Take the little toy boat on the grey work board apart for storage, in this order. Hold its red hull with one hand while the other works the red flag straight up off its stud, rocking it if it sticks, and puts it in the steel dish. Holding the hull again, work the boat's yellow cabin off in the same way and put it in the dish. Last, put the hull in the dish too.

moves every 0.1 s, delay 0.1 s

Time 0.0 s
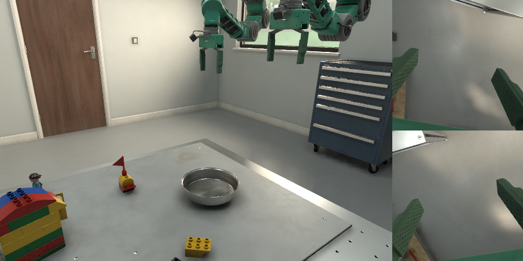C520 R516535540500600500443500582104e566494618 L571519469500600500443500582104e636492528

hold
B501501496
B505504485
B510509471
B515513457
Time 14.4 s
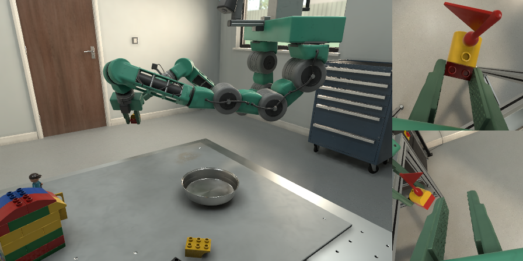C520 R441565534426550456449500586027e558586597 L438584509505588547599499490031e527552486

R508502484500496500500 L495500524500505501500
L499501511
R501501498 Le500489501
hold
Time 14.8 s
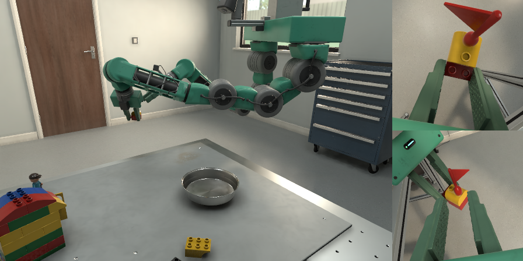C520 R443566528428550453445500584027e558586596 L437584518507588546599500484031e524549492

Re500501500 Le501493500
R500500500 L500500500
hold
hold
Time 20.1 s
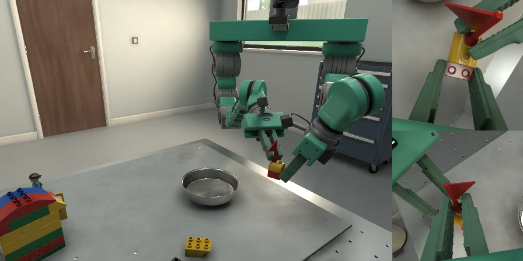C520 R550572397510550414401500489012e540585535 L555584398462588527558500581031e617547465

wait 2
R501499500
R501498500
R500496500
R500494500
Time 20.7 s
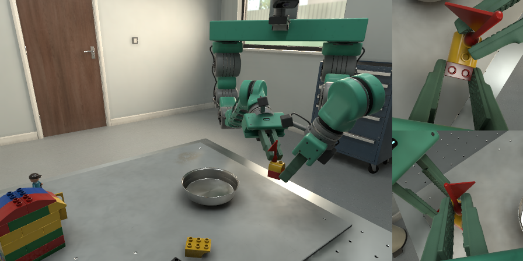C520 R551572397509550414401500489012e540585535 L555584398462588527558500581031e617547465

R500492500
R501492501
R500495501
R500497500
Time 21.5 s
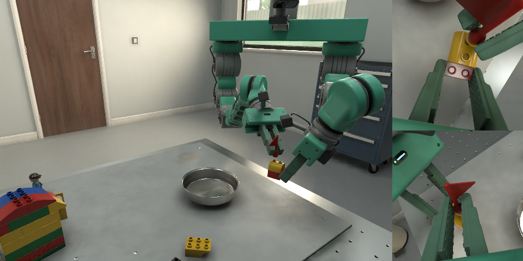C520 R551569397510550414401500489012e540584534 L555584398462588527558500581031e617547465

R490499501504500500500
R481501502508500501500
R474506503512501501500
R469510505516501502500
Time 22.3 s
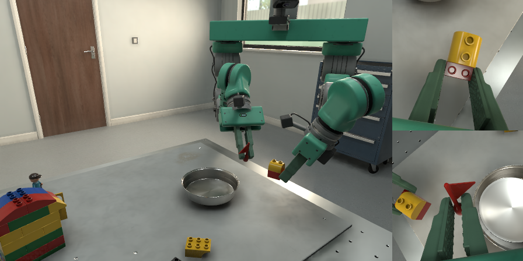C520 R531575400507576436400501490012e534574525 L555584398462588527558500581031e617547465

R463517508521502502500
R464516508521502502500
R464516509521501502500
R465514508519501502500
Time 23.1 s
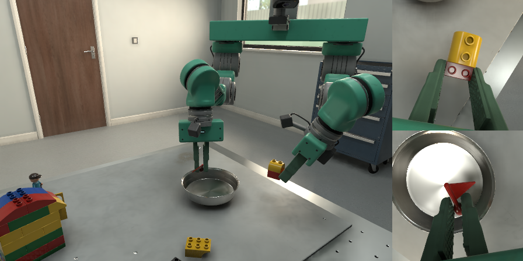C520 R503588407501599485400500494012e522547506 L555584398462588527558500581031e617547465

hold
hold
hold
hold
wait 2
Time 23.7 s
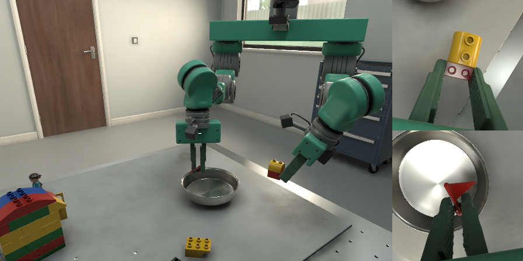C520 R503588407501599487400500494012e522546506 L555584398462588527558500581031e617547465

R501500499
hold
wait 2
R500504501501500500500
R500509502504500500500
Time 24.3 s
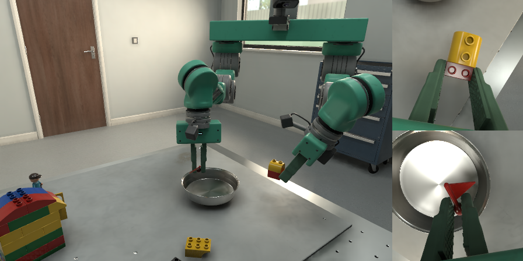C520 R503588407501599487400500494012e522546505 L555584398462588527558500581031e617547465

R501515504507500501500e500501492 Le500499500
R501517504508501501500
R501518504507501501500
R500514502505500501500
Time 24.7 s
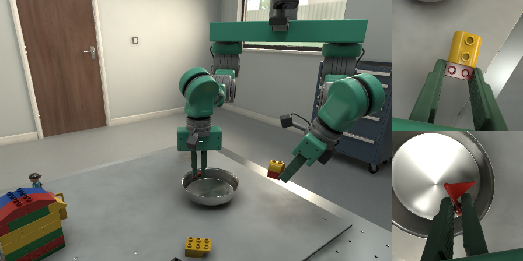C520 R503594408500600495400500494012e522546503 L555584398462588527558500581031e617547465

R500510501
R500506500501500500510
R500502500500500500509
hold
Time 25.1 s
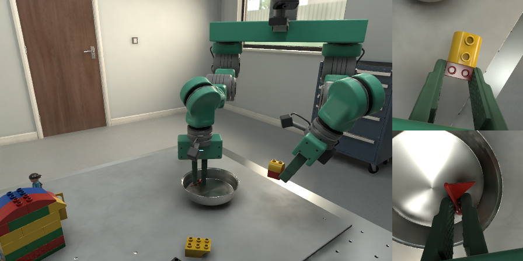C520 R503598409500600500400500494012e522545501 L555584398462588527558500581031e617547465

hold
hold
hold
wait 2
R500496500499499499500
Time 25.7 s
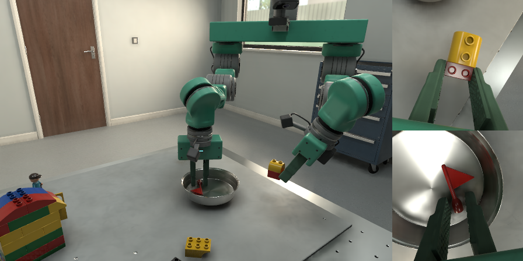C520 R503598409500600500400500494021e522545501 L555584398462588527558500581031e617547465

R500491500499498499522
R502484499498494499500
R505479498496491498500
R509475497495487497500
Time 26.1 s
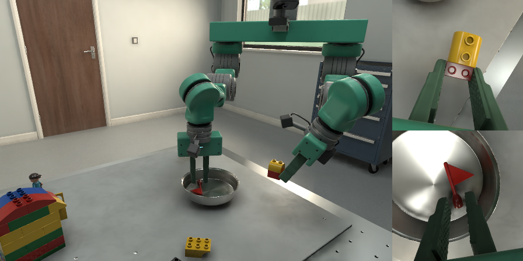C520 R503595409501600498400501490021e522544502 L555584398462588527558500581031e617547465

R512475498494485497500
R519476497494484496500
R525479496494483496500
R532481495494483496500
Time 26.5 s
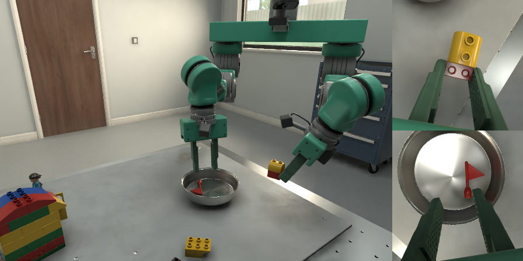C520 R509584408506599490405503470043e523543504 L555584398462588527558500581031e617547465

R537482495493482496500
R540484496493482496500
R539484496493483496500
R540483495493483496500
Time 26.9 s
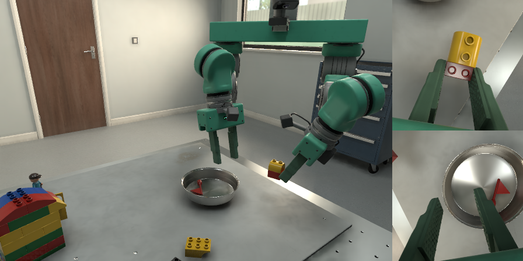C520 R523577406515598484415504447043e527544505 L555584398462588527558500581031e617547465

R539483495493483496500
R539484496494483496500
R535485497494484496500
R527488497495488497500
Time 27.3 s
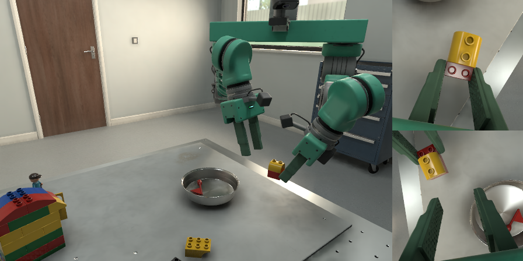C520 R539570404524595479431502427043e531544505 L555584398462588527558500581031e617547465

R518492498497492498500
R509496499498496499500
hold
hold
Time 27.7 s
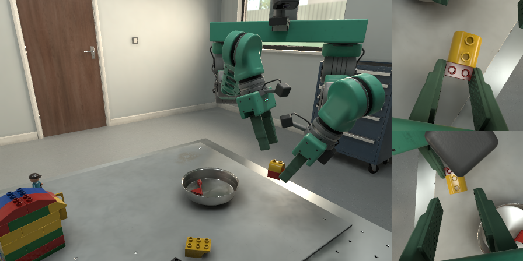C520 R548566403530593478441499419043e533543505 L555584398462588527558500581031e617547465

hold
R500500500
R501503500
R503507499
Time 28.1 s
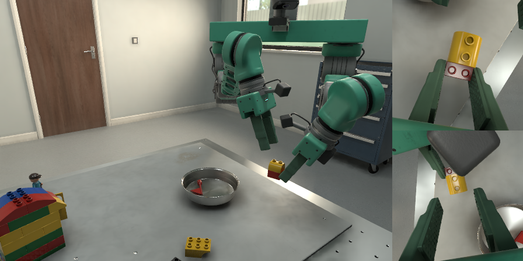C520 R548566403530593477441499419043e533543505 L555584398462588527558500581031e617547465

R505514498
R508522497501499499500
R508525496
R507522496
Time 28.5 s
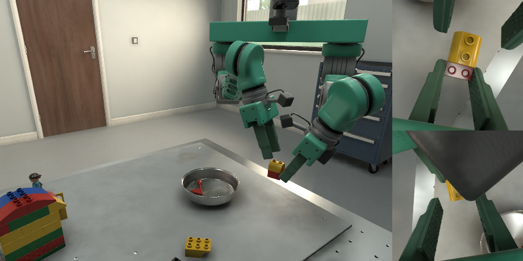C520 R550573402531593479442501419043e534546505 L555584398462588527558500581031e617547465

R505515497
R503510498
R502505499
hold
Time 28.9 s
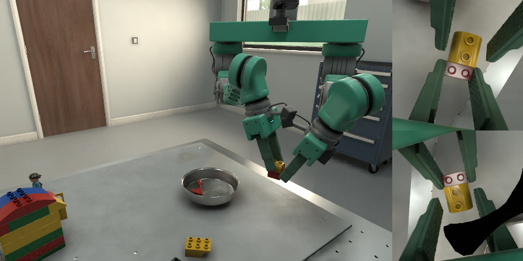C520 R552579401531593479442501419043e535549504 L555584398462588527558500581031e617547465

hold
R500500500500500500460
R500500500500500500460
R500500500500500500460
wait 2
R500500500500500500464
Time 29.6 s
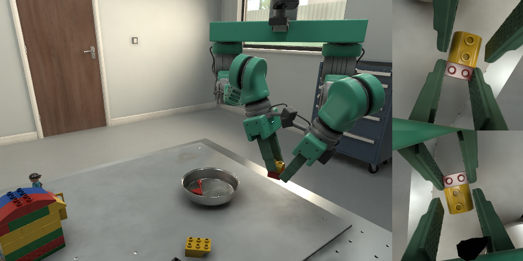C520 R552579401531593479442501418036e535550504 L555584398462588527558500581031e617547465

R501499501500500500500
hold
hold
hold
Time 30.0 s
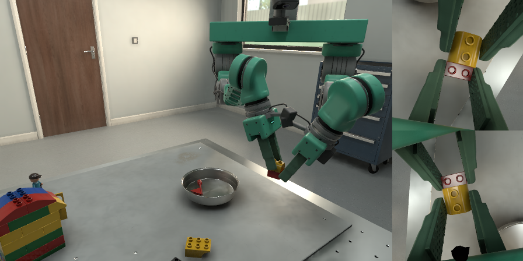C520 R552579401531593478442500419030e535550504 L555584398462588527559500581031e617547465

R501498501
R501497501
R501495501
R501493501
R501492500
R501491500
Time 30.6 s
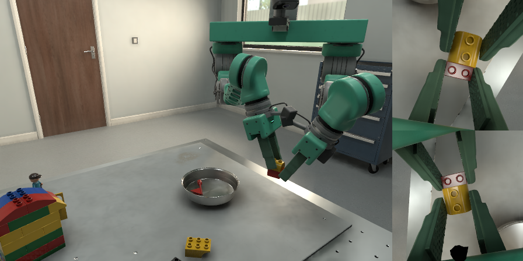C520 R552579401530593478442500419030e535549504 L555583398461588528559501581031e617546465

R501491501
R501491501
hold
hold
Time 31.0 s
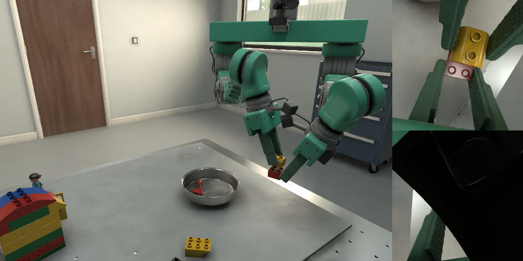C520 R552576401531593478442500419030e535548504 L555584398462588527558500581031e617547465

hold
hold
R496499499500501500500
R490499498500502500500
R477501496500506500500
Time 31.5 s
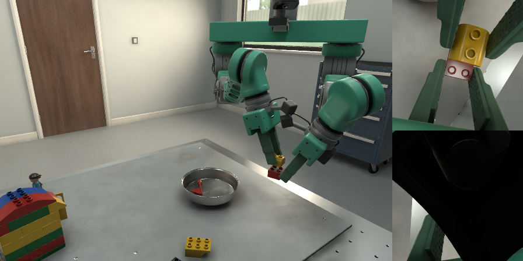C520 R551576400531593478441500419030e535547504 L555584398462588527558500581031e617547465

R465506494500510500500
R454513493500513500500
R449518492500515501500
R447520491500516501500
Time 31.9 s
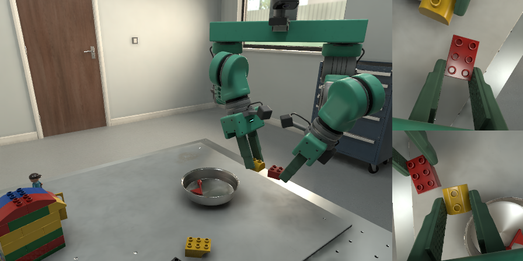C520 R536579398527593474430501428030e530549504 L555584398462588527558500581031e617547465

R450518491499515500500
R461514493499512500500
R473509496500508501500
R487505498
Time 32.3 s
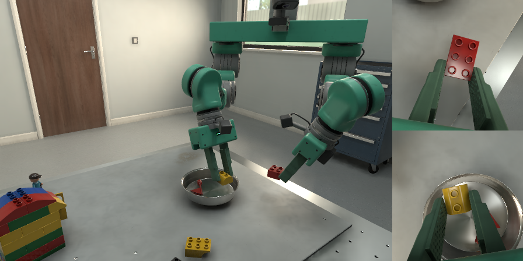C520 R517586395521593469418500443030e523552504 L555584398462588527558500581031e617547465

R496502499500501500500
hold
hold
R501503500500501500500
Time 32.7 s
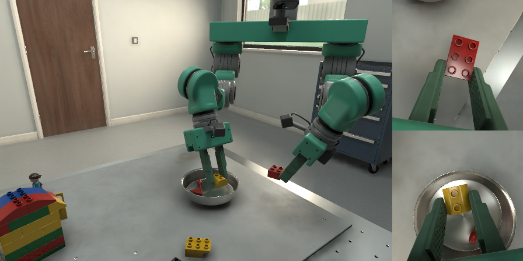C520 R515587395521593469417500445030e522552504 L555584398462588527558500581031e617547465

R500508500500502500500
R500514501500503500500
R500518501500503500500
R500519501500503500500
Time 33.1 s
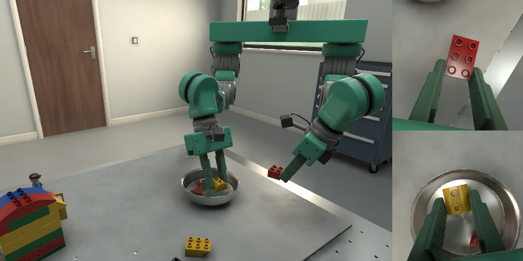C520 R515591395520593468415500448030e522554505 L555584398462588527558500581031e617547465

R500515500
R500510500
R500504499500500500510
R500502500500500500508
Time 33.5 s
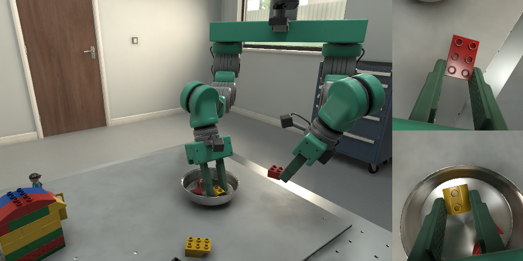C520 R515596395519593468414500449030e523558506 L555584398462588527558500581031e617547465

R500500500
hold
hold
hold
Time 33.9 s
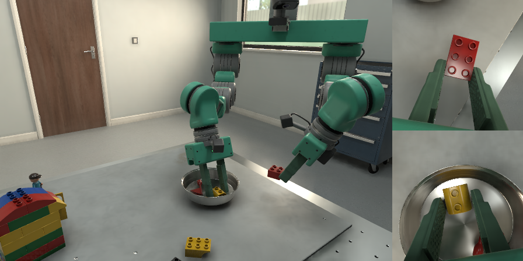C520 R515596395519593468414500449038e523559506 L555584398462588527558500581031e617547465

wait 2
R500495500
R499488500
R498478501
R494473503 L499500500
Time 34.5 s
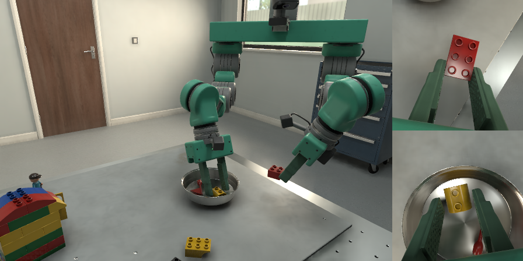C520 R515594395519593468414500449039e522557505 L555584398462588527558500581031e617547465

R484472509 L496500501500497500500
R472476515e488491507 L491500502500493500500
R461480522e484493512 L484501505500488500500
R455482525 L478500506500484500500
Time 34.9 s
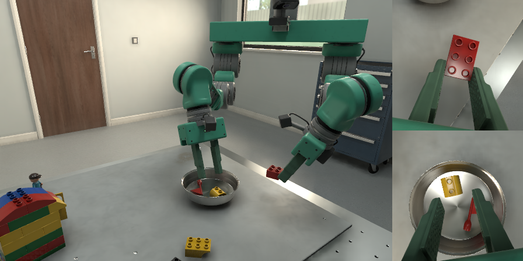C520 R509583399519593468414500449039e520554506 L554584398461588525554500584031e617549466

R453485526 L475501506500481500500
R457484524 L474500506500480501500
R467488519500500500500 L475501506500480501500
R478492513 L475501506500480500500
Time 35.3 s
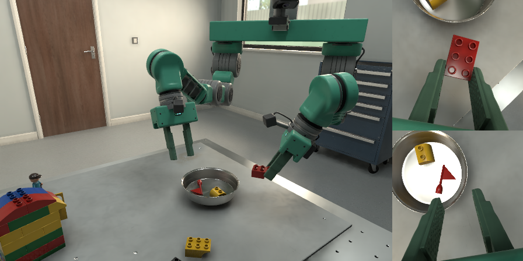C520 R489576410519593467414500449039e510551512 L542584401455588513528500596031e614559472

R490496506 L476501505500480500500
L475500505500479500500
L475501505500479500500
R500500500 L476501506500480500500
